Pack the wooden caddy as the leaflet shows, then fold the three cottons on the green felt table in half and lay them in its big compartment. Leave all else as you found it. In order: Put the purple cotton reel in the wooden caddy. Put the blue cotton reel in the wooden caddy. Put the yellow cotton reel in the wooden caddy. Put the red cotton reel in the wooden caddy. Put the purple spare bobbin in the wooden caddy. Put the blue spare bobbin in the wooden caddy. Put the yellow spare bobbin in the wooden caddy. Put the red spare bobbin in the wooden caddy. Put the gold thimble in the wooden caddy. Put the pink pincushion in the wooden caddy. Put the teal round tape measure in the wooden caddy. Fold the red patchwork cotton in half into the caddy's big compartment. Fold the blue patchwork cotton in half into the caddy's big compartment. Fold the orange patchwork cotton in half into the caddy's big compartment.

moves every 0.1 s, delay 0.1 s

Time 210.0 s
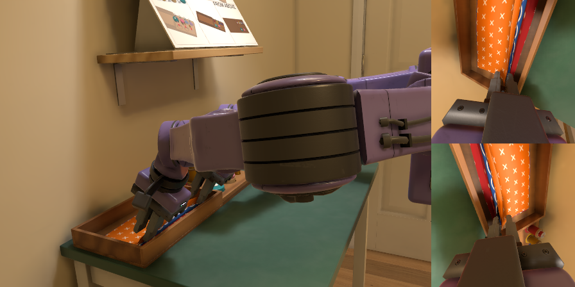C514 R484585454456586525425450543015e574532491 L460584412457587525575550457015e516518323

L500500500
hold
R500498500 L501499499
R501496499500500499500 L502497499
R503494499499500499500 L503494498
R504492498 L504491498499500499500
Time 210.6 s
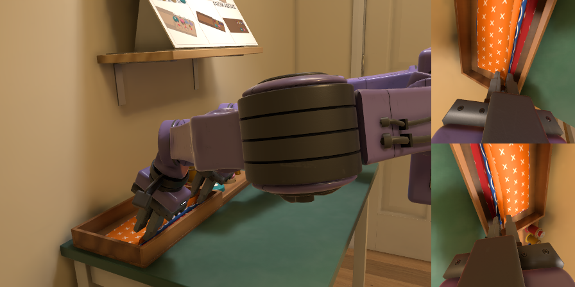C514 R484584453457587525424450543015e574531492 L460584412457587525575550457015e516517323

R505490498 L505489497
R506487497500500500509e501497503 L506487497500500500509
R507485496501500501500 L507486496501500502500
R508484495502500502500 L508485495
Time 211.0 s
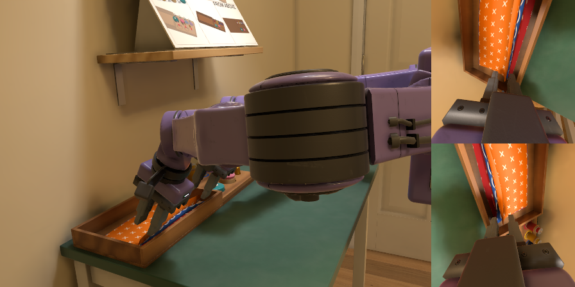C514 R486579453457587525425450543024e574530493 L462579411457587525575550457024e517517320

R508485494500500500500 L508485495500500500500
R509486495498500497500 L508485495498500497500
R508487496497500495500 L508487496497500496500
R507488496497500495500 L508487496497500495500
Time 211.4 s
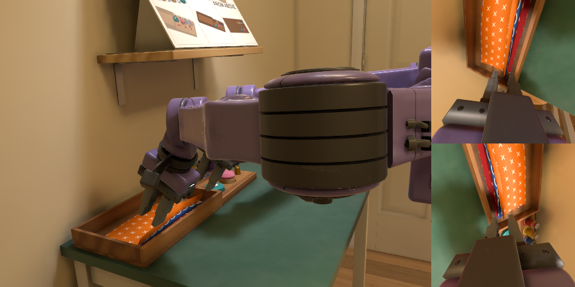C514 R490574451458588524424452543024e575526494 L465574409459588524576548456024e519516318

R507489496497500495500 L507489496497500495500
R506489496498500496500e499498498 L506489496498500496500
R506490497498500496500e499498499 L505491497498500496500e500500500
R505493497498500497500 L505492498498500497500
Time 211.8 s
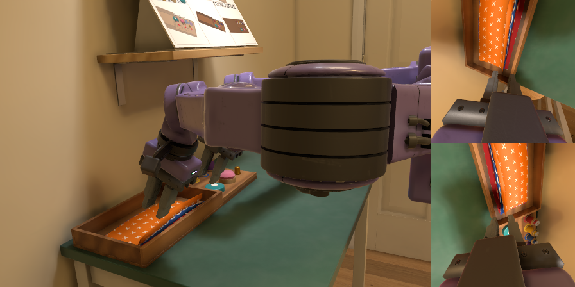C514 R492570449463591521421458545024e574525494 L468570408464591522579542455024e519514318

R504493498498500497500 L504494498498500497500
R503494498 L504493498498500498500
R503495498499500498500 L503495498499500498500
R503497498499500498500 L502496498499500498500
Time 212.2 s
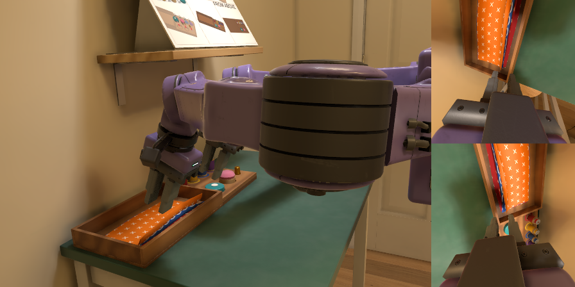C514 R493568448466592519420461545024e574523494 L469567407466592520580539454024e519514318

R502497499 L501498499
hold
hold
L501500500
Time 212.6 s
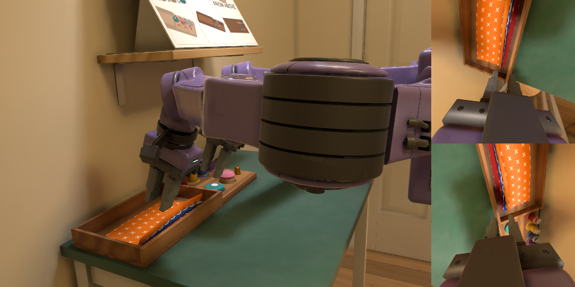C514 R494567448467593519419462546024e574523493 L470567407468593519580538454024e519514318

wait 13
R498501501500500500476 L499501502500500500476
R496502502 L497502504
R494504502 L496504507
R491506503 L495505509
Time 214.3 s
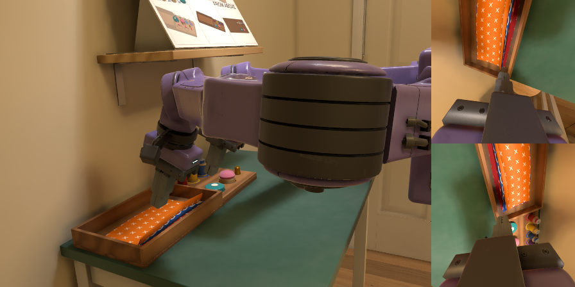C514 R493568449467593519419462545000e574523493 L469568407468593519580538454000e518514320

R489507504 L493507511
R487508505 L491508513500500501500
R484509506500500501500e496507490 L490509515
R482511506e496508488 L489510517
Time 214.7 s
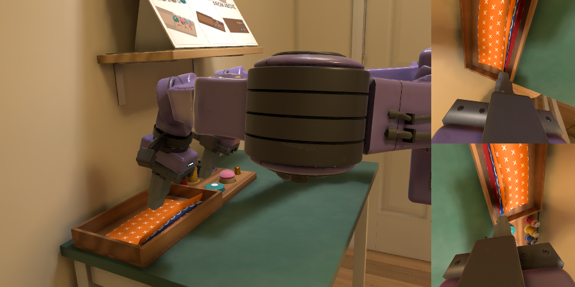C514 R488570450468593519419463546000e573525490 L466570411467593519580538454000e515513324

R481511507e495507486 L488511519501500501500
R481511507501500501500e496506485 L488511519
R481511507 L489512518
R483511506 L489511517
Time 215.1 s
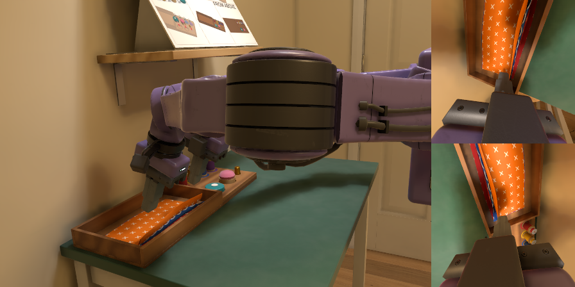C514 R481574452467592519420462545000e571527484 L462574418467592520580539454000e512512331

R486512505500500501500 L490512513
R489513505 L492513510
R492514504 L494514506
R495514503 L496514503
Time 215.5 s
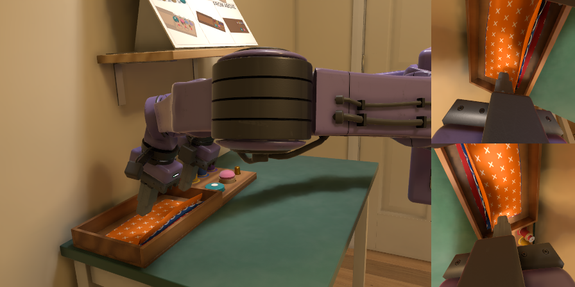C514 R476579454467592519420461545000e570529479 L458579423467592520580539454000e509513337

R497513502 L497512502
R498511501 L498511501
R499510501 L499510501
R500508500 L500508500e499507500
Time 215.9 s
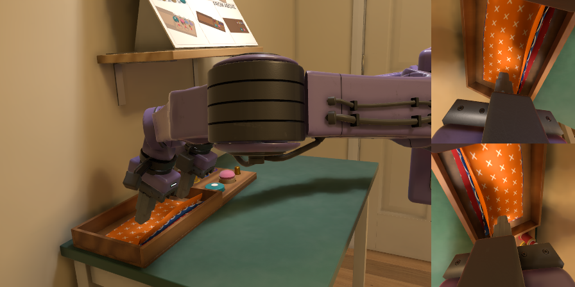C514 R475584455466592519420461545000e570530478 L457584423467592520580539454000e508514338

R500507500 L500506500
R501505499 L500505499
R503504498 L502503498
R505502497e502504506 L506502497
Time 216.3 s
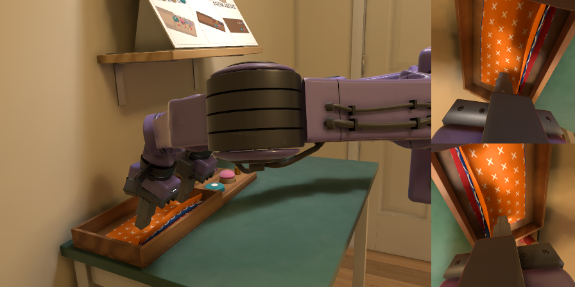C514 R475586455466592519420461545000e571531478 L457586423466592520580539454000e508516338

R507501496e502506507 L508501496
R508500496 L509500496
R509499495 L508500495
R509500495 L508500495
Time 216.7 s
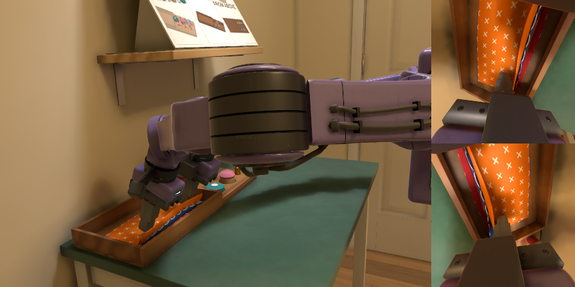C514 R478587453466592519420461545000e571533481 L459587422466592520580539454000e509516335

R508500496 L508500495
R507500495 L507500496
R506501496 L507501496
R506502497 L506502496
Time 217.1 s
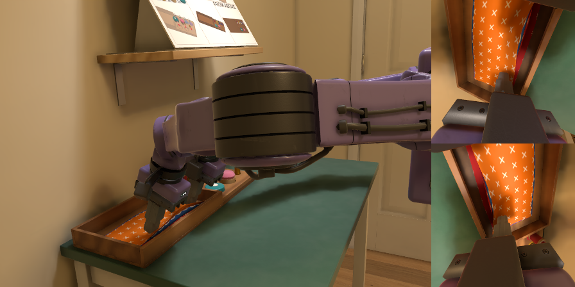C514 R480587452466592519420461545000e572533483 L462587420466592520580539454000e510516333

R505503497 L505503497
R505503498 L504503498
R503504498 L503503499
R502503499 L502503499
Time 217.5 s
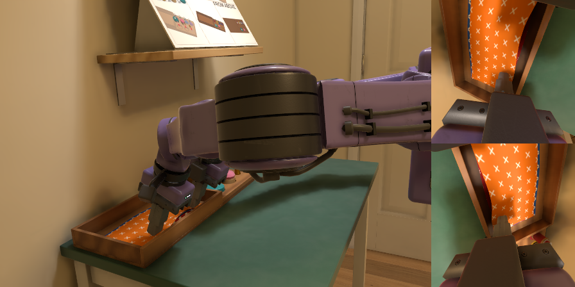C514 R482588451466592519420461545000e572533484 L464588419466592520580539454000e511516332

R501503499 L501503499
hold
hold
hold
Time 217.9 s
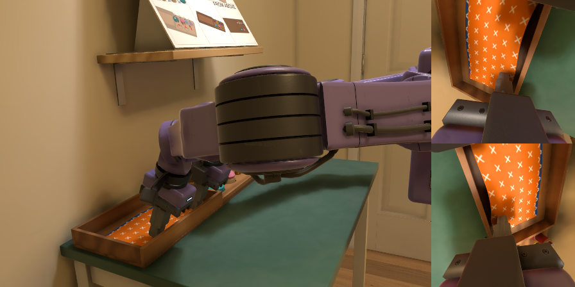C514 R483589450466592519420461545000e572533484 L464589419467592520580539454000e511516332

R500498500 L500498500
R500496500 L500496500
R500494500 L501494500
R501492500 L501492500
R502489500 L502489500
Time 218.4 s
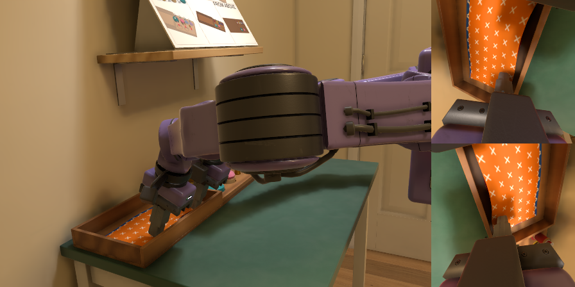C514 R483588450466592519420461545000e572532485 L464587419466592520580539454000e511516332

R502487500 L502487499
R503485498e501497503 L503485498
R505484497500500500530 L505484497500500500530
R507483496 L507483497
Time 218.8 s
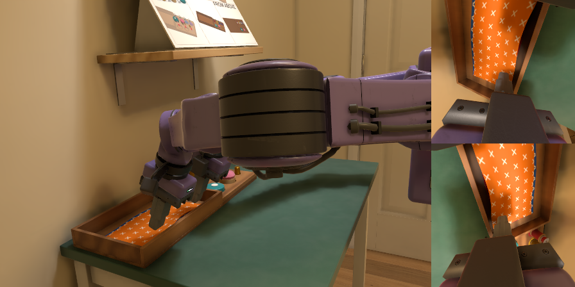C514 R483583450466592519420461545002e572531486 L465583418466592520580539454000e512514330

R508482496 L507482496
R508483495 L508483495
R508484495 L508484495
R508486495500500499500 L509486495
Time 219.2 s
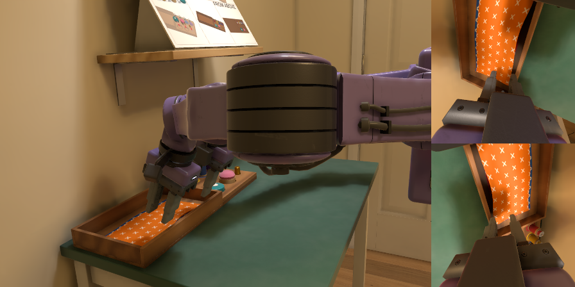C514 R486576448466592519420461545030e572527488 L468576417466592520580539454030e514513327

R508487496 L508487495499500499500
R508488496e501497503 L508488496
R507489496 L507489496
R506490496499500499500 L506490497
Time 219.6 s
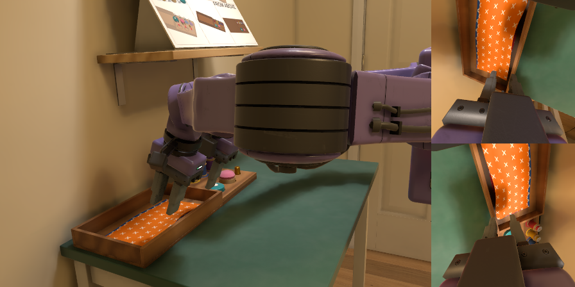C514 R489572447466592519420461545030e573525489 L471571415467592519580538454030e515512325

R505491497 L505491497
R504492497 L504493497
R504494498 L504494498
R503496499 L503495498
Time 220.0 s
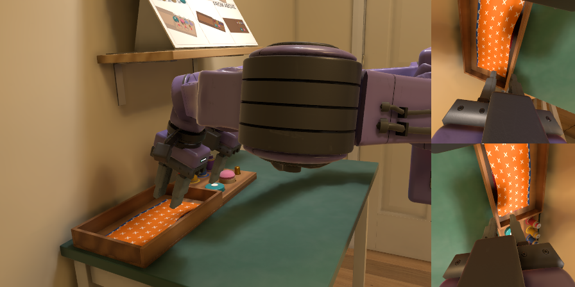C514 R491568445467593519419462545030e573524489 L473568414467592519580538454030e516511324

R503497499 L502496499500500499500
L501498499
R501498499 L501499500
hold
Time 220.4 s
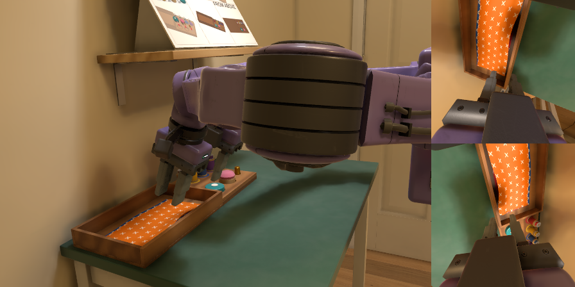C514 R492567445467593519419462546030e573523490 L473567414468593519580537454030e516511323

hold
hold
R505498501499500499504 L503498497500500500504
R511497501499500499513 L506496494499500499513
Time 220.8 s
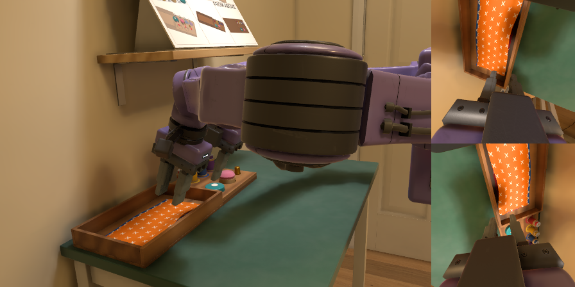C514 R492567445468593518419463546034e573523490 L474567413468593519580537454034e517511323

R518494501499500498500 L511494489498500498500
R523493501499500497512e506496514 L515492486498500497512
R528491502498500496500 L518491483498500497500
R532490501497500496512 L520490481498500496512
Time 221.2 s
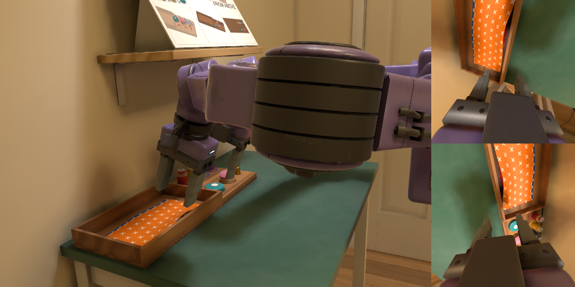C514 R500565446470594517418466546055e575521496 L479564409471594518581534453055e519512319

R535488501497500495500e511493521 L521489479497500495500
R536488501497500495511 L521488479497500495511e511507485
R535489501498500495500 L520489480497500496500e511509485
R532491502498501495508 L520491481497500496508
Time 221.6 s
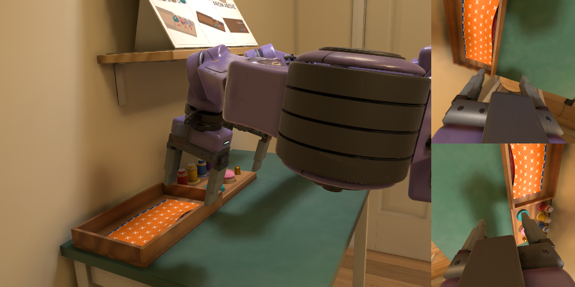C514 R513560446475596514416472547078e579519503 L487560401476596515583528452078e524514313

R529490501498501496500 L518491482497500496500
R526491502498500496505 L516491484497500496505
R522493501498500497500 L513492487498500497500
R518495501499500497503 L511494490498500498503
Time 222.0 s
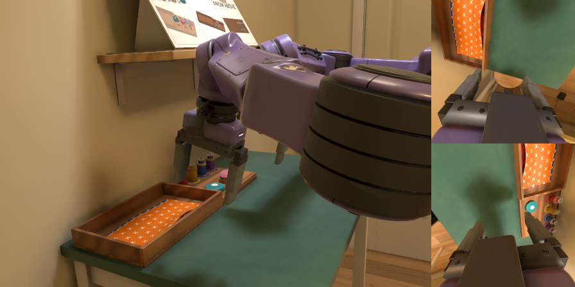C514 R522557447479597511415476548091e583515508 L493557396480597512584523451091e527516310

R513496501 L508496492499500498500
R509497500499500498500 L505497494
R505498500 L503498497
R503499500 L502499498
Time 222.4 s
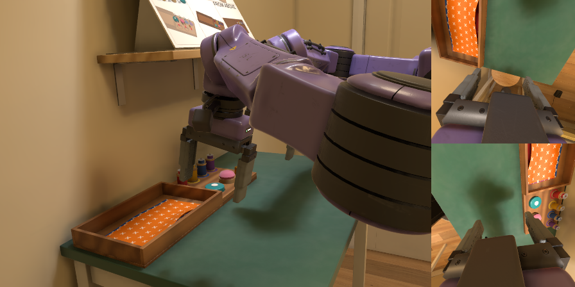C514 R526556447481598510415479548094e584513510 L495556393482598511585522451094e529518308

hold
hold
hold
hold
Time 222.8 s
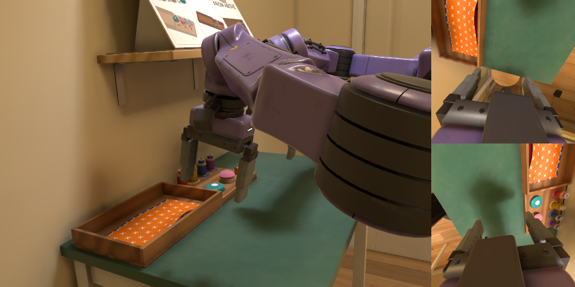C514 R527556447482598510415479548094e584513510 L495556393482598511585521451094e529518308

hold
hold
hold
hold
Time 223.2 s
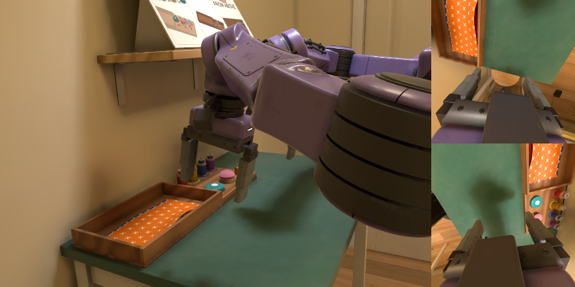C514 R526556447482598510415479548094e584513510 L495556393482598511585521451094e529518308

hold
hold
hold
hold
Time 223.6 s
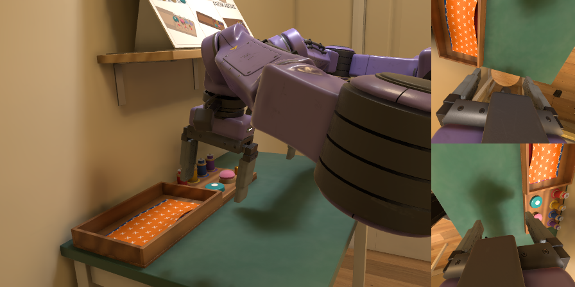C514 R526556447482598510415479548094e584513510 L495556393482598511585521451094e529518308

done
